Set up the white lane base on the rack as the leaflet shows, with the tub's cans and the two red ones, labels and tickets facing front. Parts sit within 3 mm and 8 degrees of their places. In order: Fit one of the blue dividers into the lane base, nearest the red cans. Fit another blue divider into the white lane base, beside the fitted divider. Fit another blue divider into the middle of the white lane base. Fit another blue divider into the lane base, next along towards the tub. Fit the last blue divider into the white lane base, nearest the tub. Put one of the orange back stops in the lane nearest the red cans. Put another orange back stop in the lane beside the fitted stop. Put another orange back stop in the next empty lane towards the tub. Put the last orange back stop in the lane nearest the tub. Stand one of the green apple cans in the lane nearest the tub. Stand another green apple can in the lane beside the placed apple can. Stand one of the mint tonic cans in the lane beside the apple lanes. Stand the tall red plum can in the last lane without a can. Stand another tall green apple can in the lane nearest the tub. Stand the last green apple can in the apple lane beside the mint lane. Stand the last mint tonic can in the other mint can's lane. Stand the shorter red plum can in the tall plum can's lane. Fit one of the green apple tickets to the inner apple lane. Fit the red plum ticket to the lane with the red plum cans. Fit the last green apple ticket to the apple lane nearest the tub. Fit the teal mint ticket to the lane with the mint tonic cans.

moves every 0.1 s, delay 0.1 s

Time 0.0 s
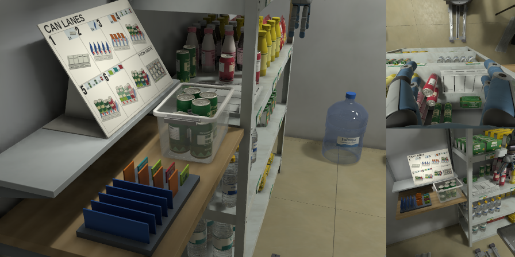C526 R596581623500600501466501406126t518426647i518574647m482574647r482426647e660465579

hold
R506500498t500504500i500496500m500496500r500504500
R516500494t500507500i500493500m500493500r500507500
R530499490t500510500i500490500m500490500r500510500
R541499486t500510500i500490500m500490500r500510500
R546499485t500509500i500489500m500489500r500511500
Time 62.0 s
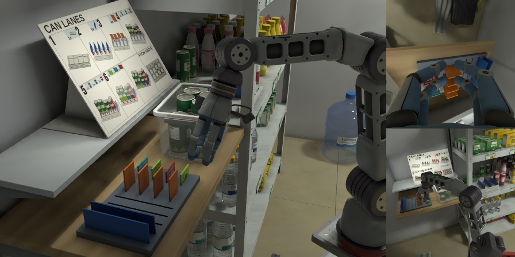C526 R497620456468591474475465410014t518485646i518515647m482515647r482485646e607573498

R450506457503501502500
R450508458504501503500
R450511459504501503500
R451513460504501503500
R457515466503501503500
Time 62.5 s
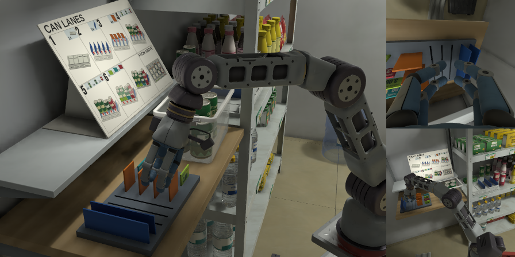C526 R474623438465591480474470408014t518485646i518515647m482515647r482485646e585584486

R467514474502501503500
R480509484501501503500
R490505493
hold
hold
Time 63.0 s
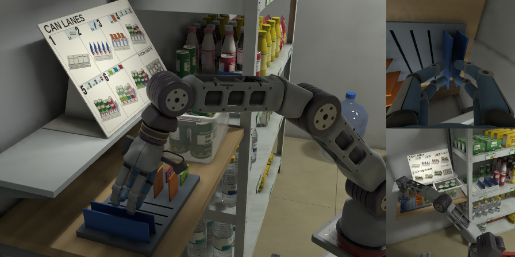C526 R462628428461591483474472408014t518485646i518515647m482515647r482485646e569597476

hold
R499504501
R497508501
R496511501
R496512501
R497513502
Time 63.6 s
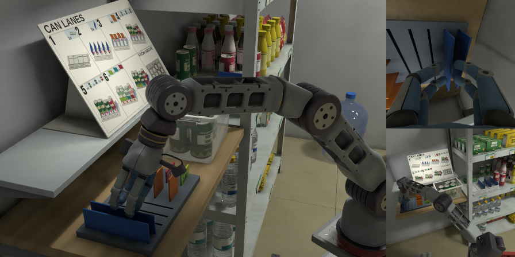C526 R461631429461591483474472408014t518485646i518515647m482515647r482485646e569597476

R497511502
R498507501
hold
hold
Ri500499500m500497499r500501500
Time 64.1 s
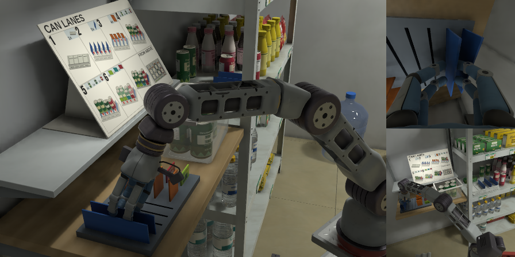C526 R460635429461591483474472408013t518485646i518514646m482515647r482485646e569597477

Rt500504500i500495500m500494499r500504500
hold
Ri500495500m500495500r500504500
Rt500504500i500495500m500496500r500504500
Ri500495500m500496500r500504500
Rt500504501i500499500m500496500r500499500
Rt500503499i500494497m500494498r500506498
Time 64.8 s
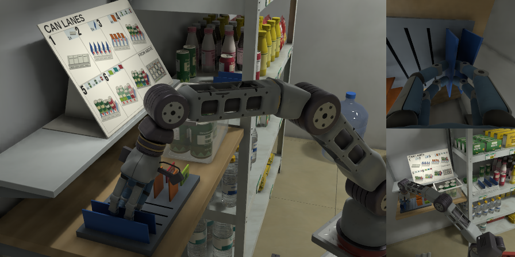C526 R460635429461591483474472408002t518490647i518508647m482508647r482490647e569597477

Rt500509496i500485492m500485493r500515493
Rt500515491i500476486m500478486r500524487
R500499500t500515491i500476486m500477486r500524487
R500495500m500478487
R500489500t500514493i500477487
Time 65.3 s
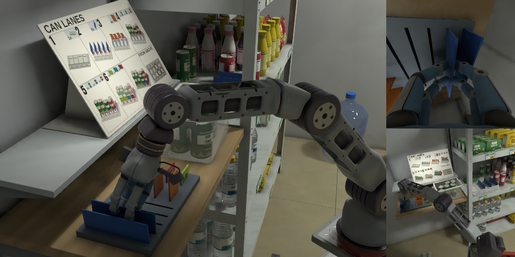C526 R460635429461591484474472408000t518492645i518506646m482506646r482491646e569597477

R500486500
R500487500
R500492500
Rt500515492i500479488m500479488
hold
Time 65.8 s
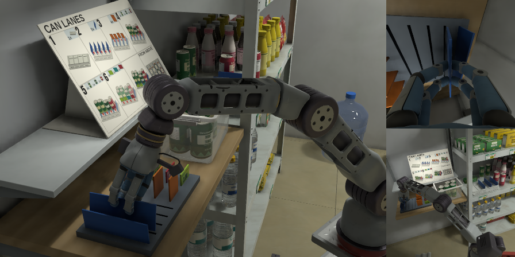C526 R460630429461591483474472408000t518491646i518505645m482505645r482491646e568599476

hold
R510491503499499499500
R523483507498498498500
R540478512496497497500
R552482516494497495500
R560483520493497495500
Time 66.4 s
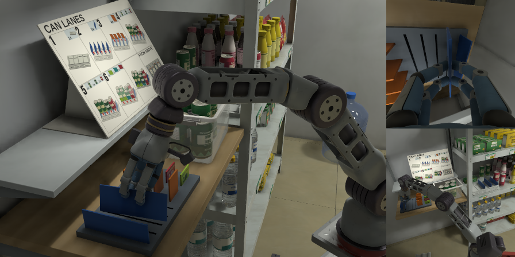C526 R468625432464591480476470408000t518491646i518505645m482505645r482491646e575591480

R561486521494496495500
R561488524494497495500
R559490529494498495500
R556492535495498495500
R551495540496499496500
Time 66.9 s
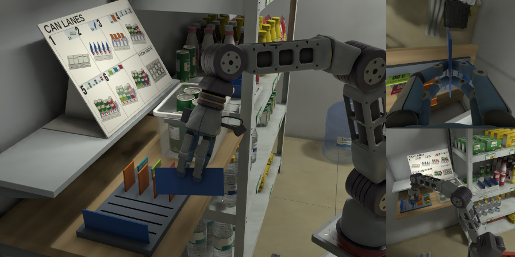C526 R499618442471590468478461411000t518491646i518505645m482505645r482491646e604575495

R546496546496500497500
R542498551496501497500
R538499555497501497500
R536500556497502498500
R535500557498503498500i500480489
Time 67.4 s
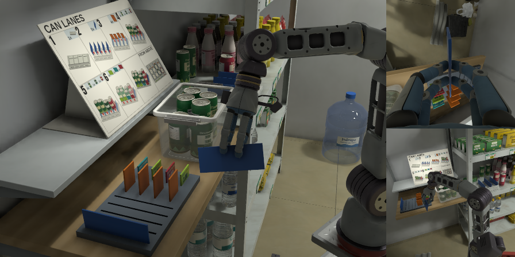C526 R522617465475589461476455414000t518491646i518505645m482505645r482491646e630570505

R534501557498503498500
R533501558499503499500
R534501558499504499500
R534501557499504499500
R534502557498504499500
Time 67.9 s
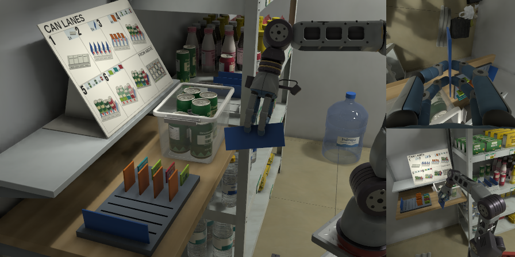C526 R540617493474587458470452418000t518491646i518505645m482505645r482491646e649571503

R534502558498504499500
R534502558499505499500
R534502558499505499500
R534502558499505499500
R532502560499504499500
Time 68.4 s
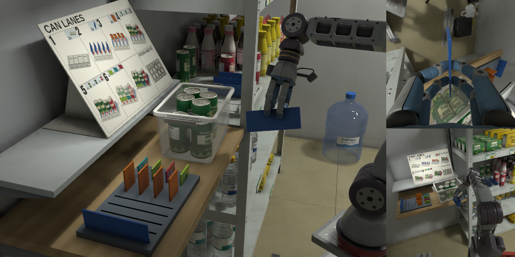C526 R560618524471585456463448423000t518491646i518505645m482505645r482491646e650572491

R531501560499504500500
R528502562498505500500
R524502563498505501500
R513503566498504503500
R501503566498503505500
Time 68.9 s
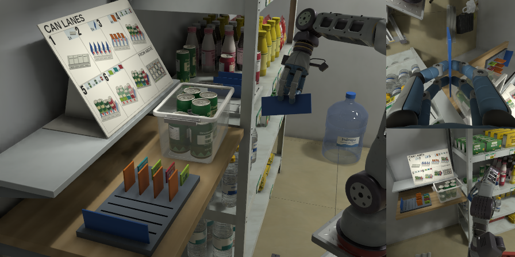C526 R574619553466583456459444428000t518491646i518505645m482505645r482491646e637570500

R484504564498503507500
R471503558499502508500
R459503551499502509500
R451502545500502510500
R446502540501502509500
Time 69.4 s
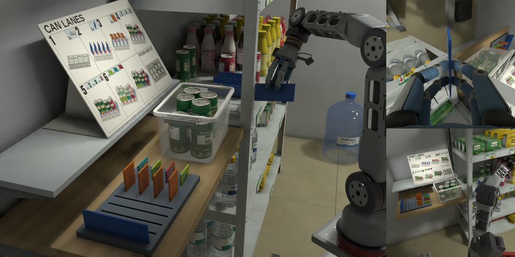C526 R565620580455577455463438431000t518491646i518505645m482505645r482491646e628571521

R444502537502501509500t500516491i500481490m500480489
R442503535505500507500
R442505534509500506500
R448510533517499501500
R457515531523497497500
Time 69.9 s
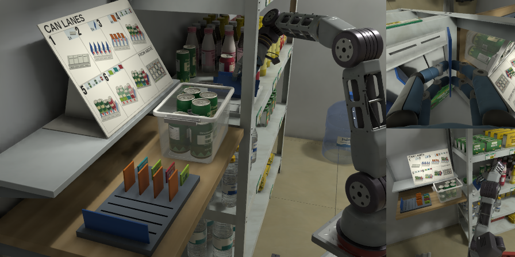C526 R537621599445573460471438427000t518491645i518505645m482505645r482491646e615578541

R473517522524497494500
R487516513520498493500
R497510505512499495500
hold
hold
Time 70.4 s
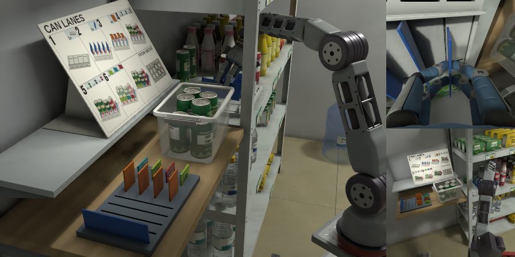C526 R526629609454587483471467410000t518491645i518505645m482505645r482491646e608580543

hold
R500501500502501500500
R500502500503501499500
R500503500
R499505500
